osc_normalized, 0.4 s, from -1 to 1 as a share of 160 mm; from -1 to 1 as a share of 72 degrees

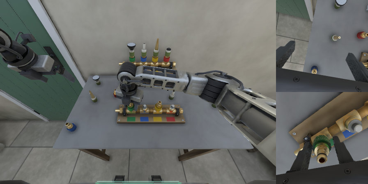R 381 36 81, 0 0 -100, -36 -93 0, 46. L 426 340 223, 34 0 -94, -1 -100 0, 110. Base. Head 0 49. Camera 118 0 495, 66 0 -75, 0 -100 0

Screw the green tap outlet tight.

[0.000, 0.000, 0.000, -0.001, 0.000, 0.657, 0.16, 0.000, 0.000, 0.000, 0.000, 0.000, 0.000, -1.00, 0.000, 0.000, 0.000, 0.000, 0.000]
